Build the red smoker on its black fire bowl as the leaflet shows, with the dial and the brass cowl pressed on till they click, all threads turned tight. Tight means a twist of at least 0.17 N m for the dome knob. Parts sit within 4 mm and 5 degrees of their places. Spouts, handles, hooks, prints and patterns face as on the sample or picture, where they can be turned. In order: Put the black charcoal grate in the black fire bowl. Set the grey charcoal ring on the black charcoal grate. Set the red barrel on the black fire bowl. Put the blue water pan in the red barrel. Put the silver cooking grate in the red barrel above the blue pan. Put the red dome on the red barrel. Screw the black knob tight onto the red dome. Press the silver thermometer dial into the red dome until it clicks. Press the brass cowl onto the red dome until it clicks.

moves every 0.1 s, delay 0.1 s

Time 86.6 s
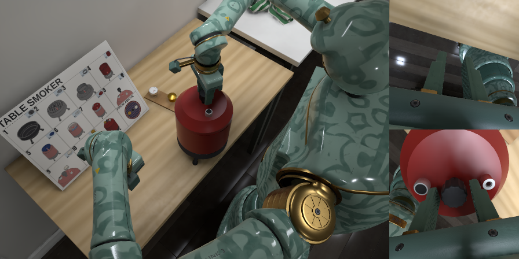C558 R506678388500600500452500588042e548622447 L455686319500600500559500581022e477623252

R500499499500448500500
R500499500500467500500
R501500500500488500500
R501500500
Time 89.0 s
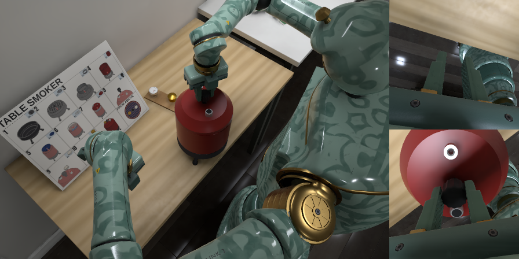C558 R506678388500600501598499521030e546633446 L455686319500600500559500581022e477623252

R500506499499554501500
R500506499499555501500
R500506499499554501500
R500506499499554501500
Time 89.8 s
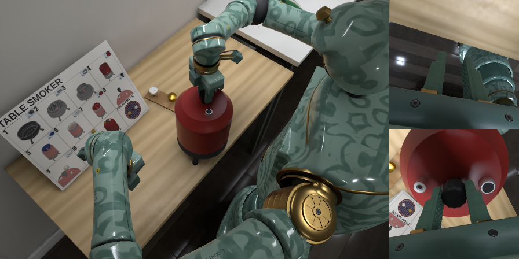C558 R506678388501600500548500412030e545643445 L455686319500600500559500581022e477623252

hold
R499503499
R499500499500500501512
hold
hold
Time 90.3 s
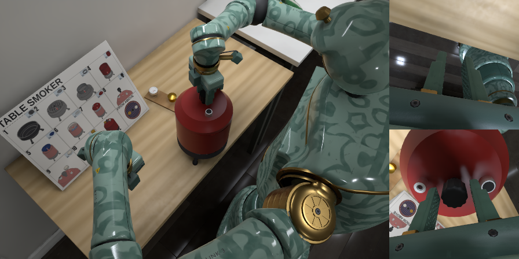C558 R506678388500600501548500412042e545643445 L455686320500600500559500581022e476623252

R501499500
R501499500499496500500
R500500500500477500500
R500500500500457501500
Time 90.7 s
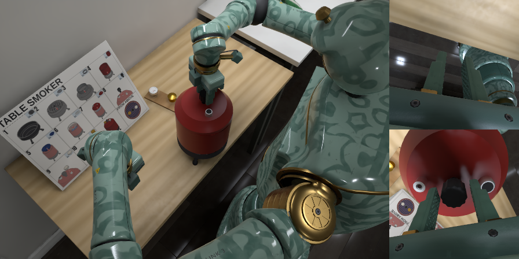C558 R506678387500600500554500416042e545643445 L455686319500600500559500581022e477623252

R500499500500447501500
R501499500500444500500e501487502
R501500500501444500500
R500500500500444501500
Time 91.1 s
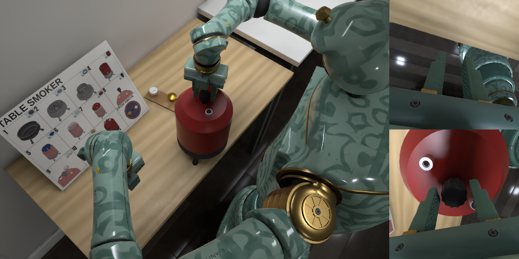C558 R506678388500600500599500489042e546636446 L455686319500600500559500581022e477623252

R500499500500444500500
R501499500500444500500
R501500500500445501500
R500500500500445501500
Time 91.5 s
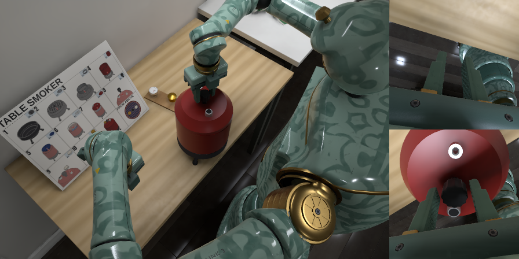C558 R506678388500600500575500566042e547630447 L455686319500600500559500581022e477623252

R500499500501444500500
R500499499501444500500
R501499499500444501500e501491499
R501500500500444501500
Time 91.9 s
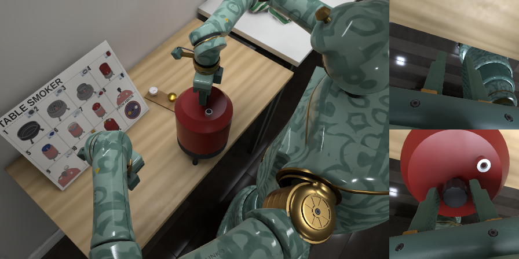C558 R506678387500600500501500600042e548624447 L455686319500600500559500581022e477623252

R501500501500445500500
R500499500500445500500
R500499499500444500500
R500500500500448500500
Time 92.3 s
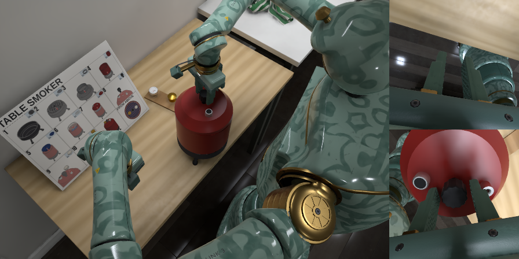C558 R506678387500600500427500568042e548619446 L455686319500600500559500581022e477623252

R501500500500467500500
hold
hold
R500499500500500500460
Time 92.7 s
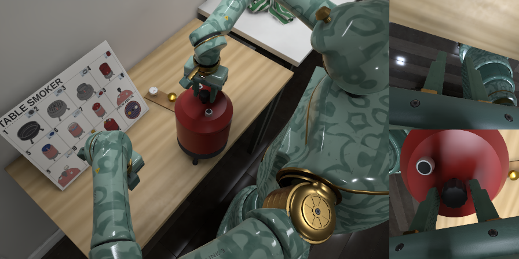C558 R506678387500600500410500544042e549618446 L455686319500600500559500581022e477623252

R500499500500500500460
R500499500500501501490
R501499500500501501490
R501500500500501500490
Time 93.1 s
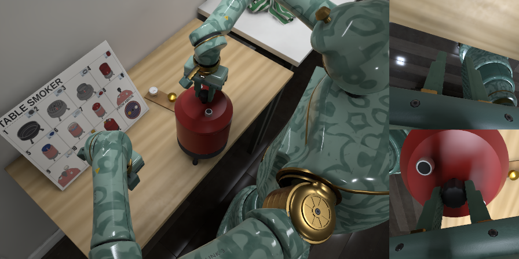C558 R506678388500600500410500544030e549618446 L455686319500600500559500581022e477623252

R500503500500508500500
R500505500500518500500
R500506500500533500500
R500506500500547500500
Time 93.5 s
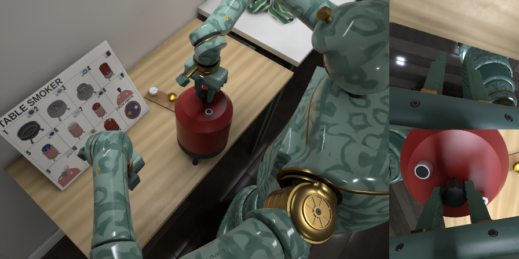C558 R506678388500600500426500567030e549619446 L455686319500600500559500581022e477623252

R500506500500553500500e498518503
R501506500500554500500e498517502
R501506500500554500500e498515501
R501506500499554500500
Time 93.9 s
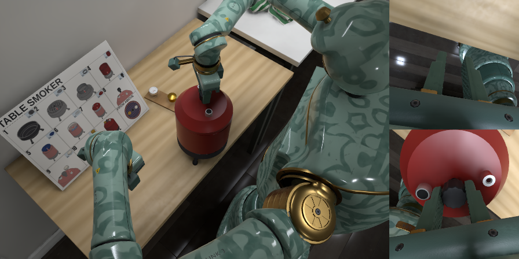C558 R506678388500600500485500599030e548623447 L455686319500600500559500581022e476623252

R501506499499555500500
R501506499499555500500
R501506499499554500500
R500506499499554500500
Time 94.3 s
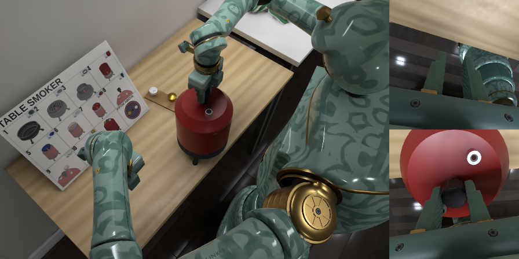C558 R506678388500600501569500573030e547629447 L455686319500600500559500581022e477623252

R500506499499554500500
R500506499499554500500
R500506499499554500500e499522500
R500506499499554500500e499523499
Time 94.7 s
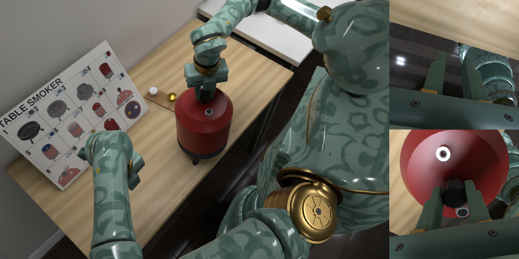C558 R506678388500600501599500511030e547633447 L455686319500600500559501581022e477623252

R500506499499555500500
R500506499499555501500
R500506499499555501500
R499506499499550501500
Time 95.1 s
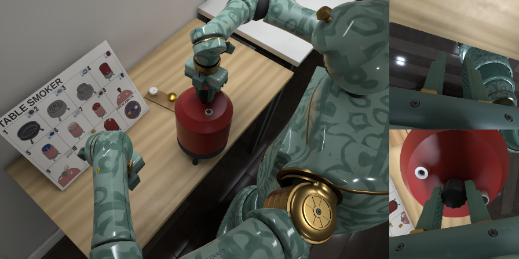C558 R506678388501600501570500429030e546641445 L455686319500600500559500581022e477623252

R499506500499531501500
R499506500499512501500
hold
hold
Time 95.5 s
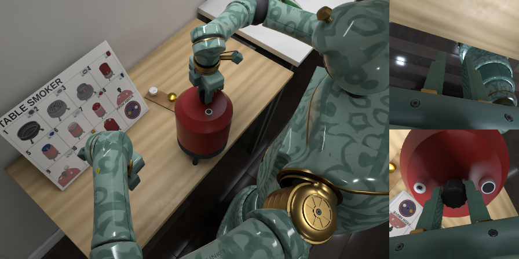C558 R506678388501600501548500412030e545643445 L455686319500600500559500581022e477623252

R499503500
R499500499499500501512
hold
hold
R501499500
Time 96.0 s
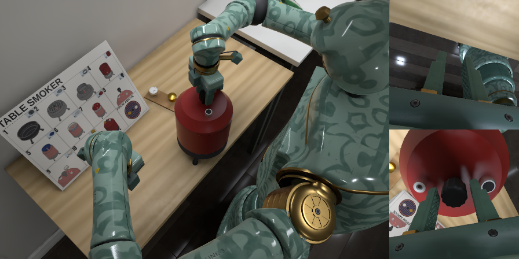C558 R506678387500600500548500412042e545644445 L455686319500600500559500581022e476623252

R501499500500497500500
R500500500500478500500
R500500500500457500500
R501499500500447500500
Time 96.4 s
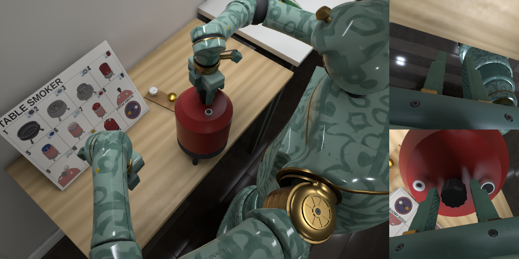C558 R506678387500600500566500425042e546641445 L455686319500600500559500581022e477623252

R501499500500446501500
R500500500500446501500e501488502
R500500500501446500500
R500499500501446500500
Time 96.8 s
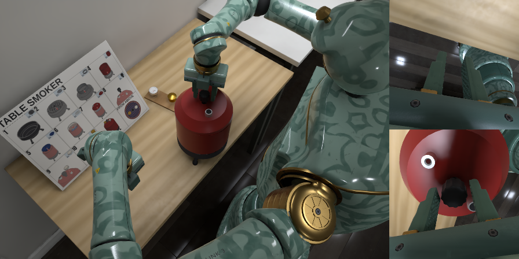C558 R506679387500600500600500496042e546635447 L455686319500600500559500581022e476623252

R501499499500446500500
R501500499500446500500
R500500500500445501500
R500499500500446501500
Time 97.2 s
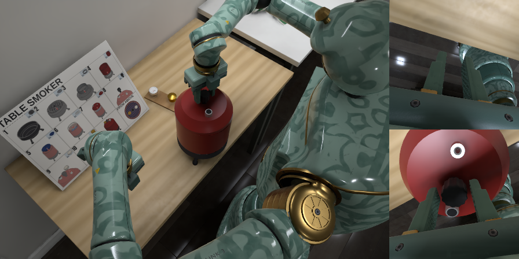C558 R506678387500600500571500570042e547628447 L455686319500600500559500581022e477623252

R501499500500446500500
R501499500500446500500e501491499
R500499500500446500500
R500500500500445500500
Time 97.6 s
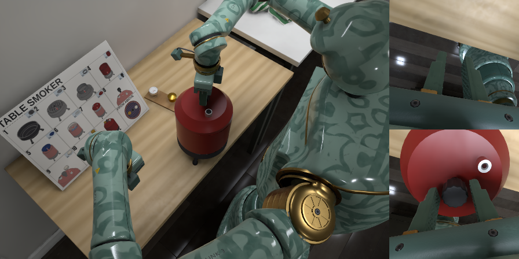C558 R506678387500600500508500600042e548625447 L455686319500600500559500581022e477623252

R500500500500446501500
R501499500500446501500
R501499500501449500500
R501500500500468500500
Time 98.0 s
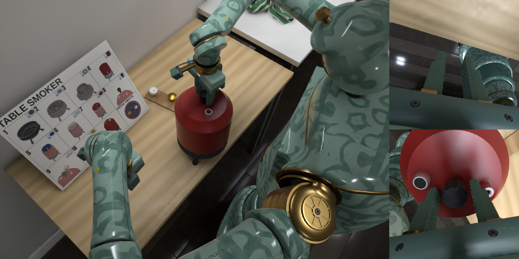C558 R506678387500600500426500568042e548619446 L455686319500600500559500581022e476623252

R500500500
R500500500500499500500
R501499500500500500460
R501499500500500500460
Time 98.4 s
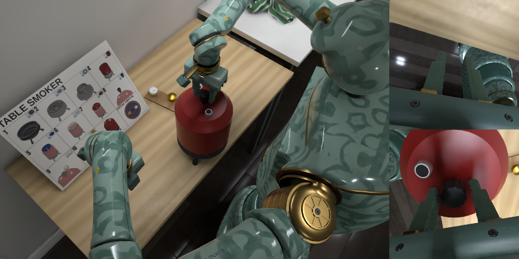C558 R506678387500600500415500552042e549618446 L455686320500600500559500581022e476623252

R500500500500501500469
hold
R501500500500501500500
R501503500500508500500
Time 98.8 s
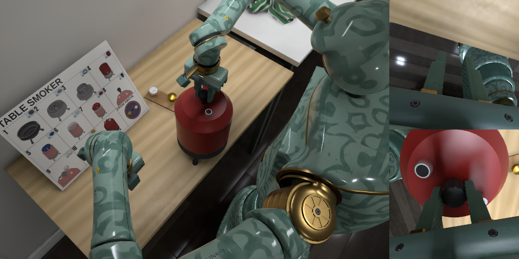C558 R506678388500600500415500553030e549618446 L455686319500600500559500581022e477623252

R501505500500518500500
R500506500500533500500
R500506500500545500500e498514502
R501506500499551500500e498516502
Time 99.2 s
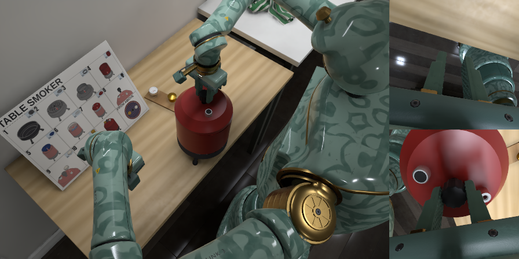C558 R506678388500600500432500574030e548620446 L455686319500600500559500581022e477623252

R501506500499552500500e499516503
R501506499499552500500e498515501
R501506499499552500500e498517501
R501506499499552500500
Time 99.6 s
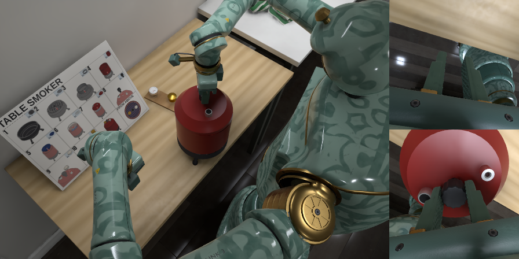C558 R506678388500600501511499599030e547626447 L455686319500600500559500581022e477623252

R501506499499552500500
R501506499499552500500
R501506499499549500500
R500506499499531500500
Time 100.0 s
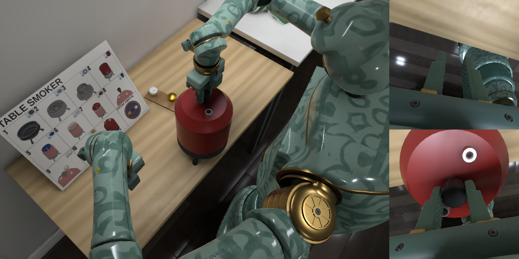C558 R506678388500600501577499564030e547630447 L455686319500600500559500581022e476623252

hold
R500506499499502500500
hold
R500506499499503500500
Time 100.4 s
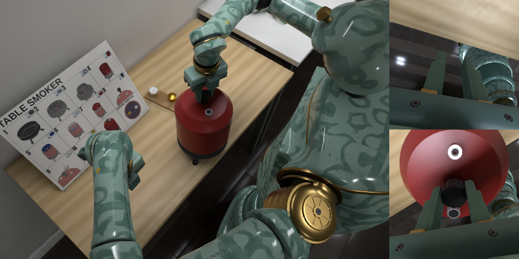C558 R506678388500600501587499549030e547631446 L455686319500600500559501581022e477623252

R500506499499515500500
R500506499499527500500
R500506499499533501500
R500506499499532501500
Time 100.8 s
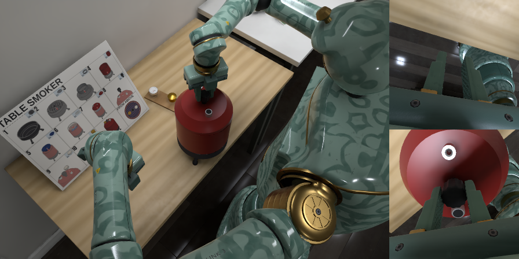C558 R506678388500600501597499523030e546633446 L455686319500600500559501581022e477623252

R500506499499520501500
R500506499499508501500
hold
hold
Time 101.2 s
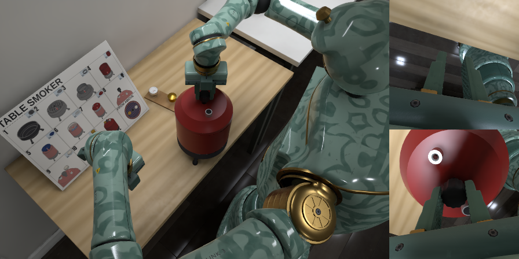C558 R506678388500600501600500499030e546635446 L455686319500600500559501581022e477623252

R500506499499511501500
R500506499499520500500
R500506499499515500500
hold
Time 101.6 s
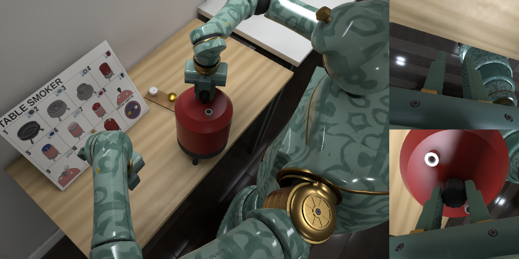C558 R506678388500600501598500482030e546636446 L455686319500600500559501581022e477623252

hold
R500506499499507501500
R500506499499513500500
R500506499499511500500
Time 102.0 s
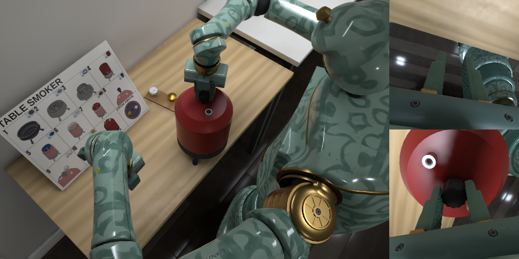C558 R506678388500600500597500474030e546637446 L455686319500600500559501581022e477623252

hold
hold
R500501500500501500500
R500498500
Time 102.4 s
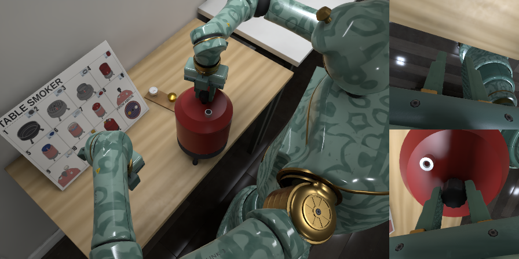C558 R506678387500600500595500469030e546637446 L455686319500600500559500581022e477623252

R501497500500503500500
R502497500500505500500
R502499500
R501501500
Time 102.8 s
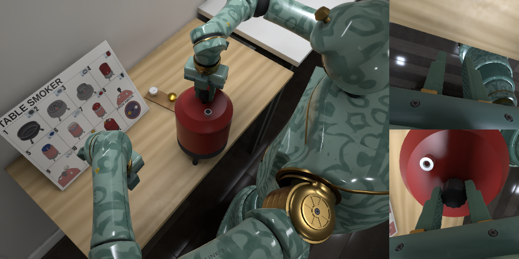C558 R507678388500600500593500464030e546637446 L455686319500600500559500581022e477623252

R500501500
hold
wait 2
R500500500500500500512
hold
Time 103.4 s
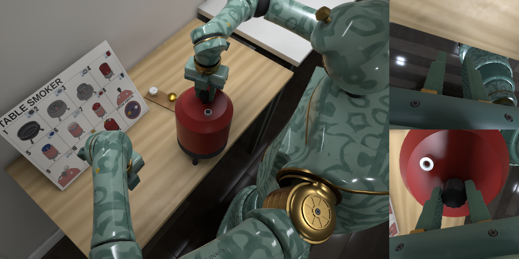C558 R506678388500600500593500464030e546638446 L455686319500600500559500581022e477623252

hold
hold
R501498500
R501491500
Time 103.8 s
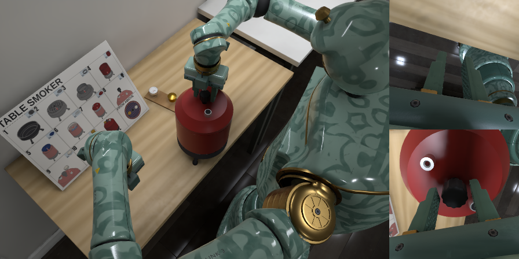C558 R506678388500600500593500464042e546637446 L455686319500600500559500581022e477623252

R500484500
R497477500
R495474500
R499481500
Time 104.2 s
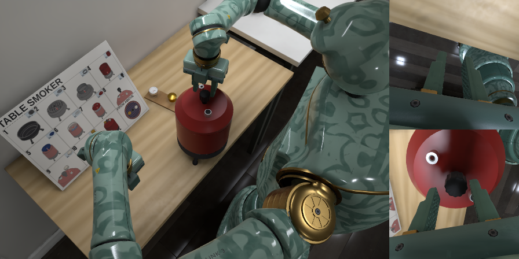C558 R505669388500600500593500464042e546631445 L455686319500600500559500581022e477623252

R505491500e500499500
R506497500e500502500
hold
hold
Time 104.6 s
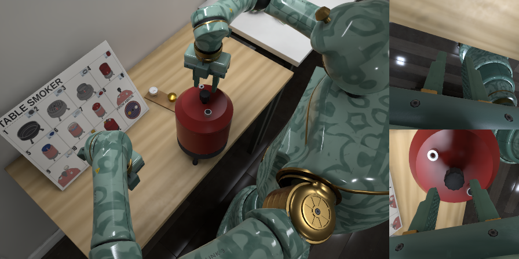C558 R507667388500600500593500464042e546630446 L455686320500600500559500581022e477623252

hold
B500498503
B499493513
R501500500 B499485528
B498476542
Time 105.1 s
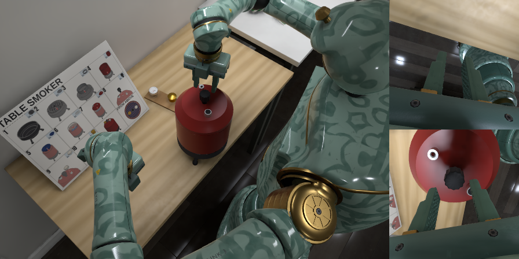C558 R506667387500600500594500465042e545630446 L455686318500600500558500582022e479623251

B498469554
B498465563
B499462569
B498459572
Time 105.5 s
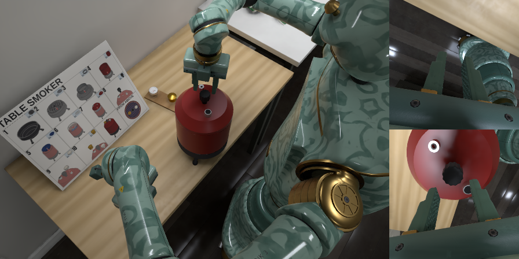C558 R506667385500600500598500483042e531631450 L468686308500600500542500591022e506623245

B498459572
B498461569
B499465563
B499470554
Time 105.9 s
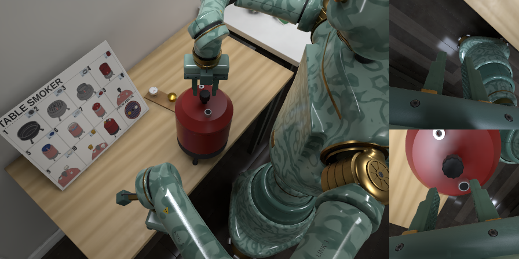C558 R506667382500600500600500504042e517631451 L485686299500600500522501598022e535623245

B499477543
B498484529
B499492514
hold
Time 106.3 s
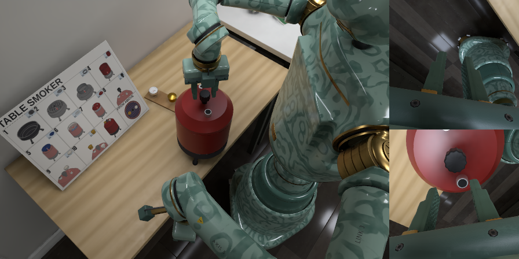C558 R505667380500600500599500515042e510631450 L495686295500600500511500599022e548623247

hold
hold
hold
hold
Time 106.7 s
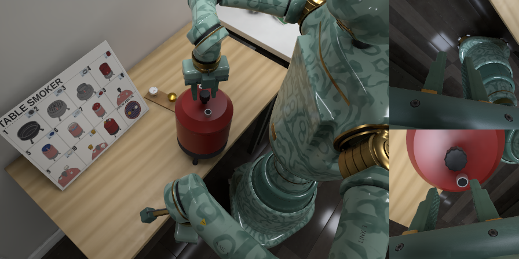C558 R505667380500600500599500515042e510631450 L494686295500600500510500599022e547623247

hold
hold
R493498509500501500504
R485496520
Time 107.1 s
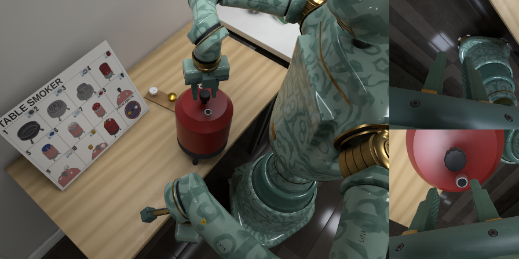C558 R505667380500600500599500515042e510631450 L495686295500600500511500599022e547623247

R476498531500502500500
R470501538500503500500
R469508540500504500500
R470515540500503501500
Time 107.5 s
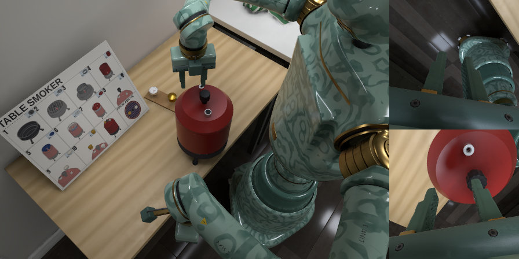C558 R496667392500600500599500512046e513629460 L495686295500600500511500599022e547623247

R472523538500503501500
R474529535501504500500
R476534532501504500500
R479538530500503501500
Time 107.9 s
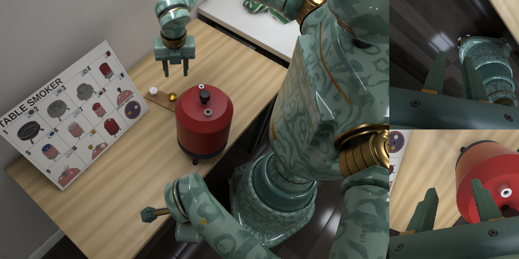C558 R482678410501600500600499506046e519636473 L495686295500600500510500599022e548623247

R481540528500503501500
R482541527500503501500
R483541527500503500500
R483542527501504500500
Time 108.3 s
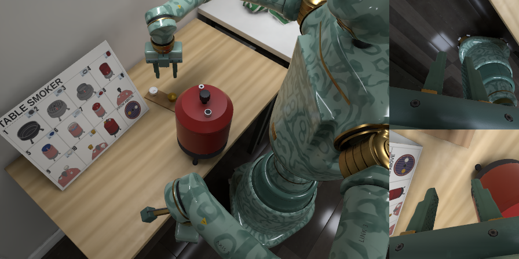C558 R475693421500600500600500502046e521643476 L495686295500600500511500599022e548623247

R482542526501504501500
R482542525500503501500
R482542525500503501500
R482542525500503501500
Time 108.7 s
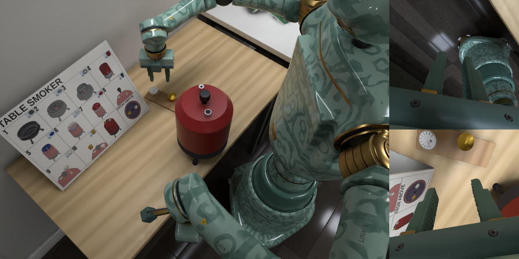C558 R466714434501600500600499497046e524654477 L495686295500600500511500599022e548623247

R482540524500503500500
R483537521500503500500
R487528515500503501500
R492517509
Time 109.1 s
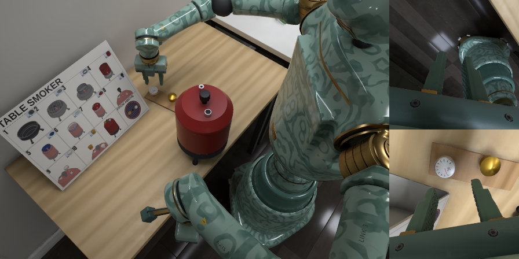C558 R460730444501600500600499493046e523660473 L495686295500600499510501599022e548623247

R496507504
hold
R500500499
hold
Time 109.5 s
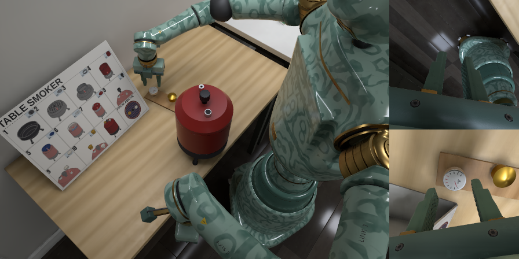C558 R457735446500600500600500491046e523662471 L495686295500600500511500599022e547623247

R500501500
R500507499
R501515499
R501520499
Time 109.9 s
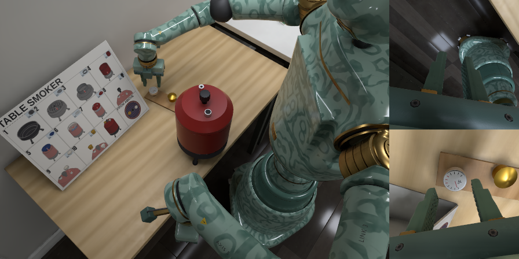C558 R457737446500600500600500491046e523664470 L495686295500600499511500599022e547623247

R501521499
R501517500
R501513501
R500507500
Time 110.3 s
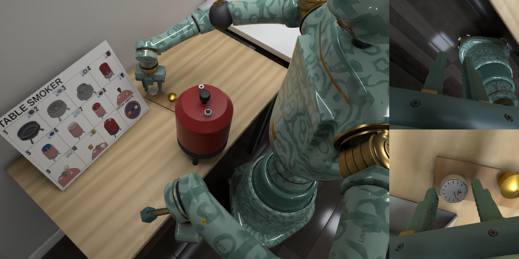C558 R458745446500600500600500491046e523667467 L495686295500600499511500599022e547623247

hold
hold
R501499500500500500460
R501500500500500500460
